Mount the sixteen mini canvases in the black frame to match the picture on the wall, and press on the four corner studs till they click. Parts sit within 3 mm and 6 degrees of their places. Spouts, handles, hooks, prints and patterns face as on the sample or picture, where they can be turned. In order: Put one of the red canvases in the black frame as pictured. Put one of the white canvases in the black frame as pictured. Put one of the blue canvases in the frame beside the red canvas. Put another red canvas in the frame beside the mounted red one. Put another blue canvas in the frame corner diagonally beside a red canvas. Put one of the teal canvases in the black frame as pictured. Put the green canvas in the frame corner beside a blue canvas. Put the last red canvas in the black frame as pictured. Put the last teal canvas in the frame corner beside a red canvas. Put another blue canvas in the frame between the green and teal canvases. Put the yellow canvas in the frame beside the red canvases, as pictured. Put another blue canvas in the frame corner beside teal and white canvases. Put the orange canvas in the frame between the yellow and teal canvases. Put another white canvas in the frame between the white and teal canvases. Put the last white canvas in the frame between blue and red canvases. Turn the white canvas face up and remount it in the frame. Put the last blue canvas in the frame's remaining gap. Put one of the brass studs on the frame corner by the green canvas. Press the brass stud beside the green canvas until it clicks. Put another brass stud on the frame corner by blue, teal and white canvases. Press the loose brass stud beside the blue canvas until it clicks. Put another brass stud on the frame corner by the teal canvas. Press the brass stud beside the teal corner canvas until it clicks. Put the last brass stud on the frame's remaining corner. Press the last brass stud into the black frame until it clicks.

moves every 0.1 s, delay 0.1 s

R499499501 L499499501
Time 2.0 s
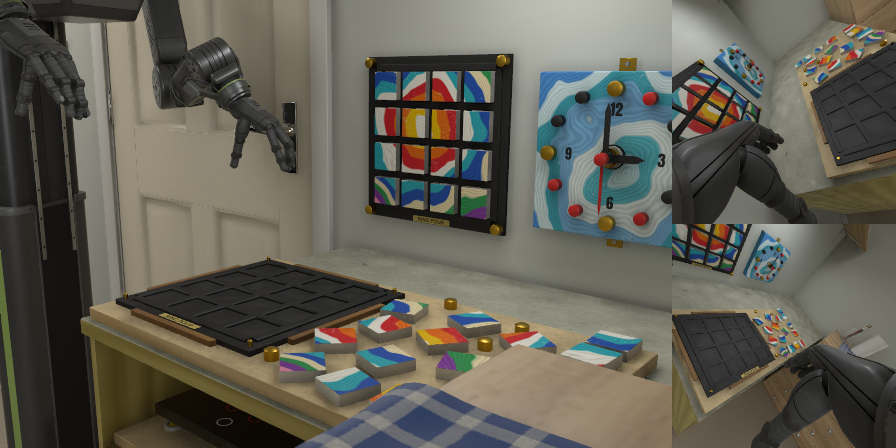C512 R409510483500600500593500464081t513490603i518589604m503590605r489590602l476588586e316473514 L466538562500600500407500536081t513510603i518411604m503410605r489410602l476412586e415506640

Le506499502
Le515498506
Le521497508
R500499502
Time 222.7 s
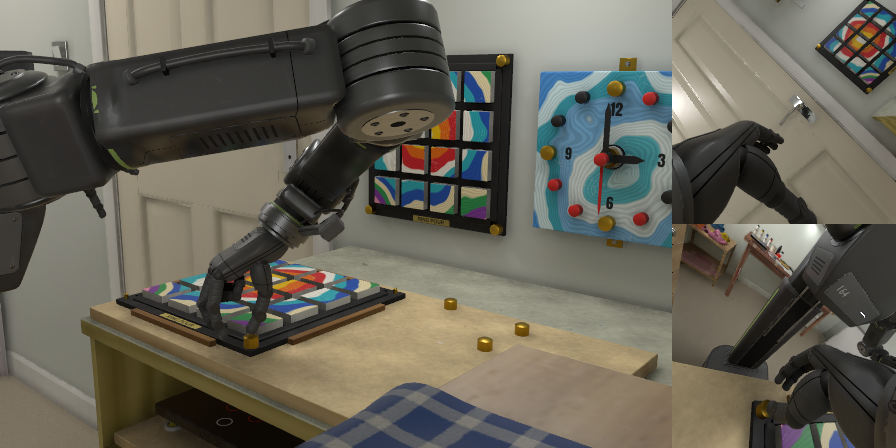C512 R472571449494600498405493470021t514523604i520556605m506557605r492534555l482533550e512499395 L399552575547571552453571447081t513510603i518411604m503410605r489410602l476412586e306556502

hold
Rt498497502
L500499499
Rt498495501
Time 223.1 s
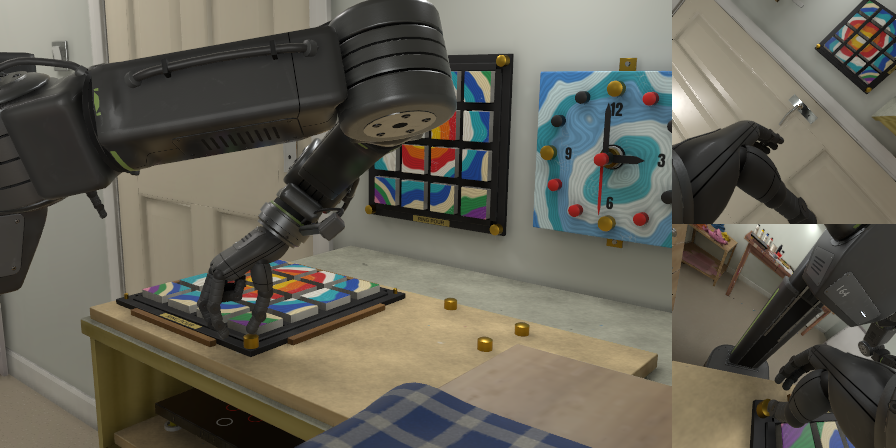C512 R472571449494600497405494470021t513524604i520557605m506558605r492534555l482533550e512499395 L399552575547571552452571447081t513510603i518411604m503410605r489410602l476412586e306556502

Ri500499500m500499500
R500499500
R500497500t498495501
R505496501501500498500
R510497501503500495500t500499500
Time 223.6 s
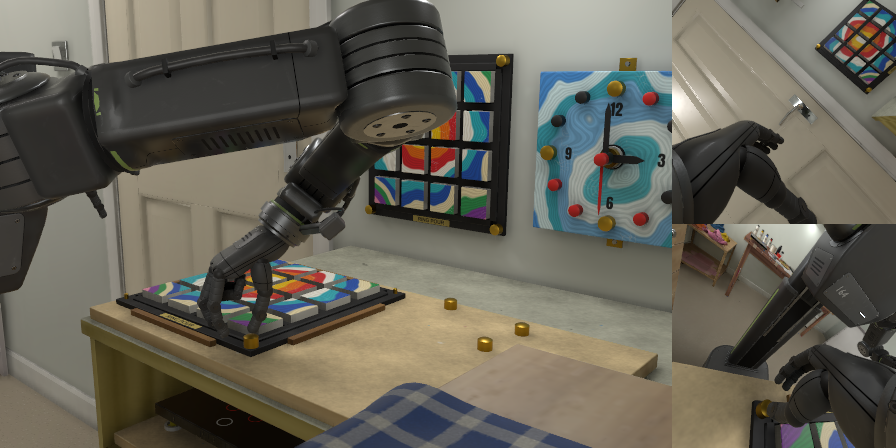C512 R472571449494600497405493470024t512520605i520556605m506557605r492534555l482533550e512499395 L399552575547571552452571447081t513510603i518411604m503410605r489410602l476412586e306556502

R511502501503500494500t501502499
R508509501t501503499
R504511500
R502511500
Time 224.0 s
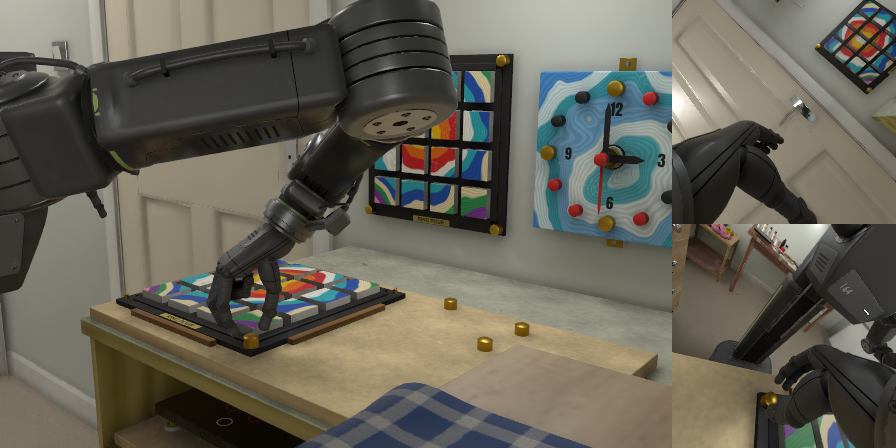C512 R475572450499600500405499470023t512521605i520556605m506557605r492534555l482533550e512499394 L399552575547571552453571448081t513510603i518411604m503410605r489410602l476412586e306556502

hold
R500504499
hold
Rt501501500i500498500m500498500
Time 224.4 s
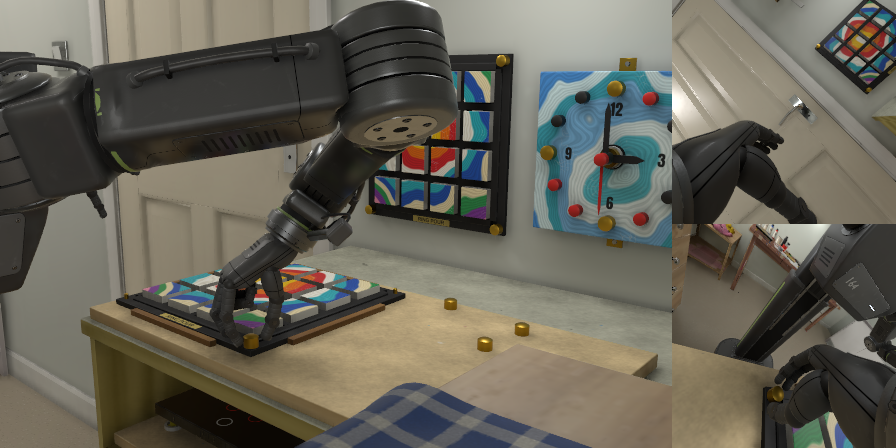C512 R476574450499600500405499470022t512522604i520556605m506557605r492534555l482533550e513500395 L399552575547571552452571447081t513510603i518411604m503410605r489410602l476412586e306556502

Rt501505500i500494500m500495500
Rm500495500
Rt500505500i500494500m500494500
Rt500502500i500499500m500494500
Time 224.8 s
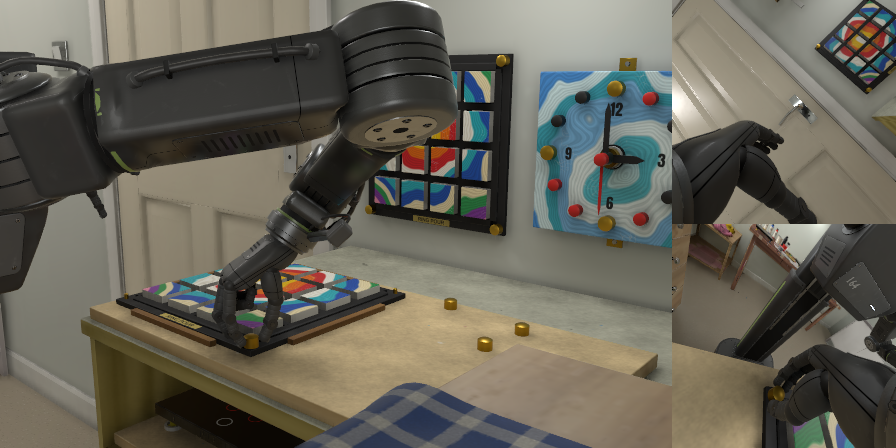C512 R476574450499600500405499470014t513525605i520552606m506552606r492534555l482533550e513500395 L399552575547571552453571447081t513510603i518411604m503410605r489410602l476412586e306556502

Rt500501500i499498500m500498500
Rt500504499i499496499m500499499r500500499
Rl500501499
Rr500500498l500501498
Rt500503499
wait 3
R500499499e499496503
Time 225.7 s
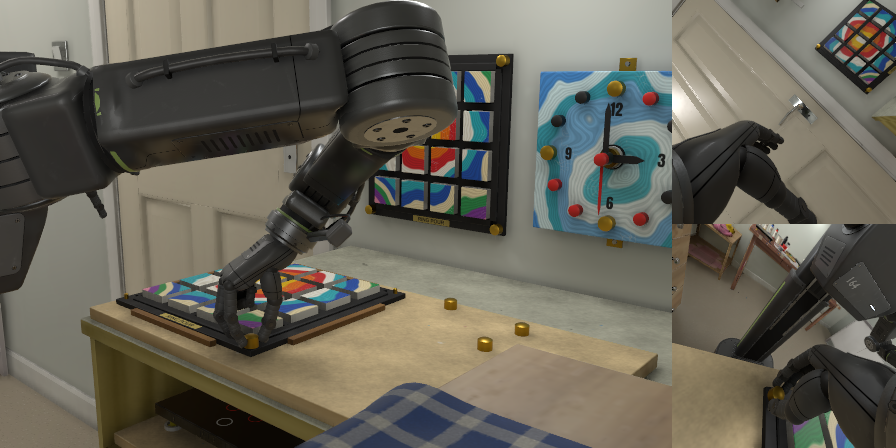C512 R476574450499600500405499470013t513526605i520551606m506551606r492534553l482533548e513500395 L399552575547571552453571447081t513510603i518411604m503410605r489410602l476412586e306556502

R500497499e499496503
hold
R500497499
hold
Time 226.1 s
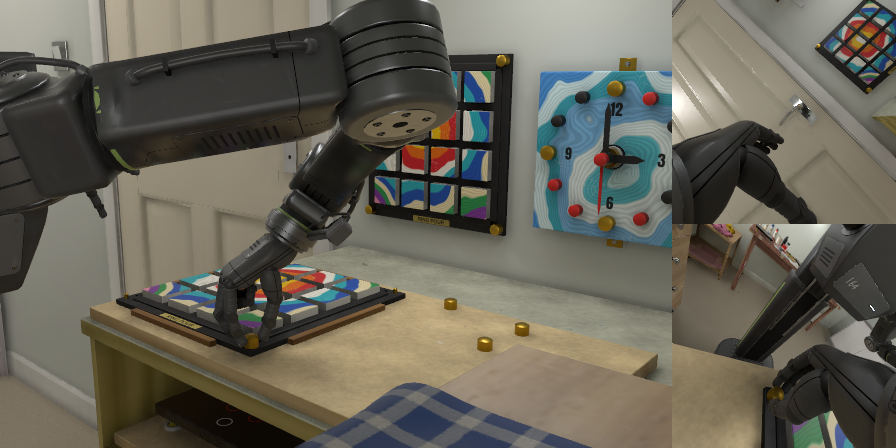C512 R476574450499600500405499470013t513526604i520551606m506551606r492534553l482533548e512499395 L399552575547571552452571447081t513510603i518411604m503410605r489410602l476412586e306556502

hold
hold
R499489499t501502499i499498499
R501480499t500501500i500499500m500499500
R508475500500504500500t500499500i500501500m500501500
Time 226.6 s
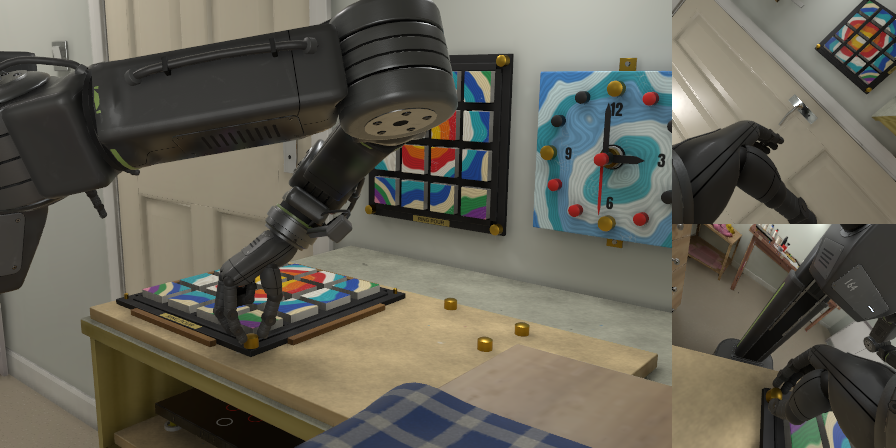C512 R476571450499600500405499470011t513527604i520550606m506550605r492534553l482533548e512498394 L399552575547571552452571447081t513510603i518411604m503410605r489410602l476412586e306556502

R518477500500508500500t500495500i500506500m500505500r500500501l500500501
R533482500500514500500t500491500i500510499m500509499r500500502
R546487500500520500500t500494500l500500501e497499477
R557492499500525500500m500505500l500500501
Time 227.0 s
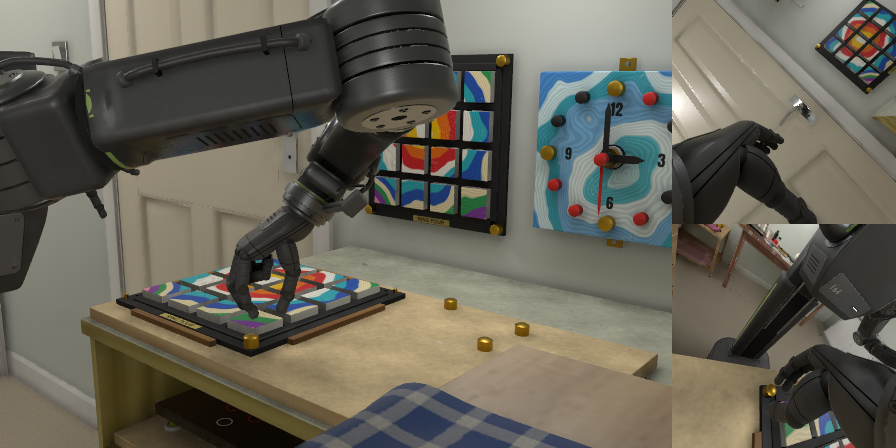C512 R484565450499600500402499482026t513520604i520559605m506558605r492534555l482533549e512497388 L399552575547571552453571447081t513510603i518411604m503410605r489410602l476412586e306556502

R564496500500528500500i500501500
R568498499500530500500
R570500500500530499500l501499501
R570500499500531499500e500504495
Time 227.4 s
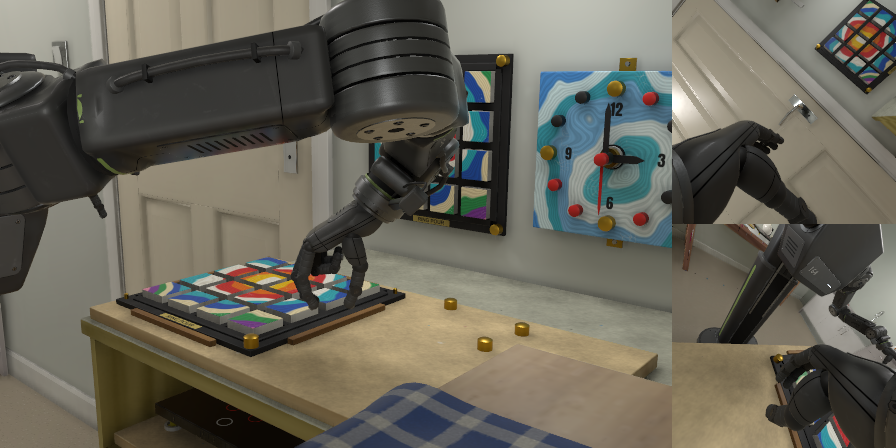C512 R505564451499600501401498514028t513519604i520560605m506560605r492534555l482533550e511499382 L399552575547571552452571448081t513510603i518411604m503410605r489410602l476412586e306556502

R570500500500531499500
R570500500500531499500
R569501500500530499500e503510509
R564505500499528499500e503513512
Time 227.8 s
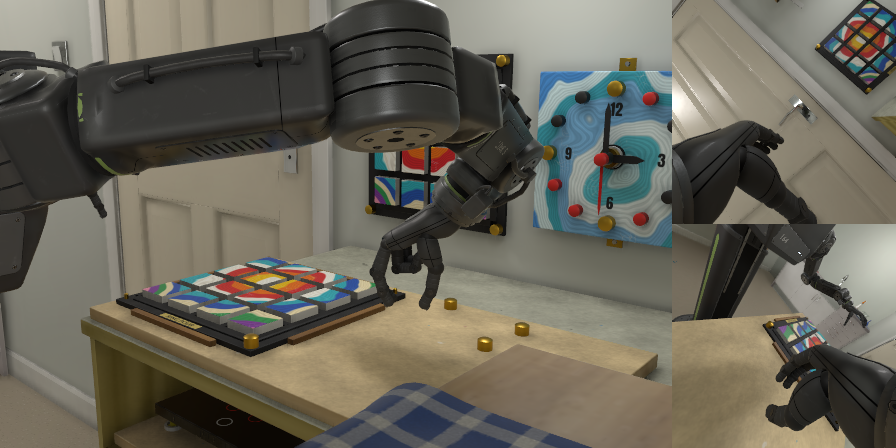C512 R527564451499600501411498546028t513519604i520560605m506560605r492534555l482532550e512501383 L399552575547571552452571448081t513510603i518411604m503410605r489410602l476412586e306556502

R556510500499524499500e503514515
R543518500500519499500e504515516
R530522500500514499500e503516513
R517518500e502515508
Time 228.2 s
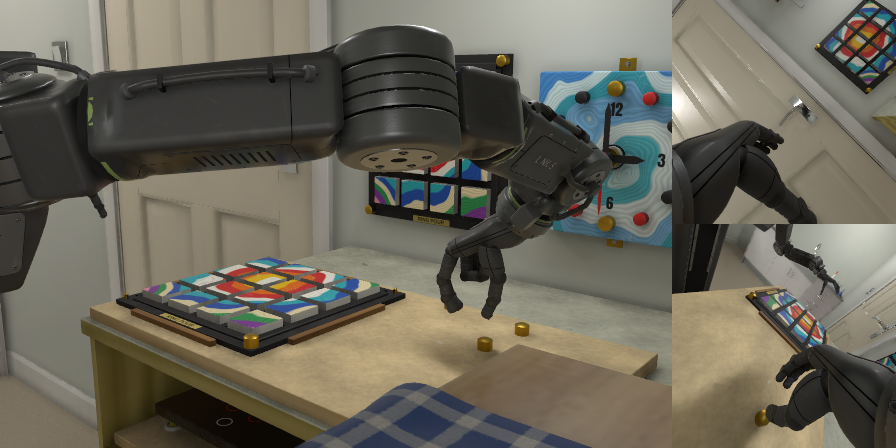C512 R543568451499600501424498565028t513519604i520560605m506560605r492534555l482532550e513506388 L400552575547571552452571448081t513510603i518411604m503410605r489410602l476412586e306556502

R508511500e501509505
hold
hold
hold
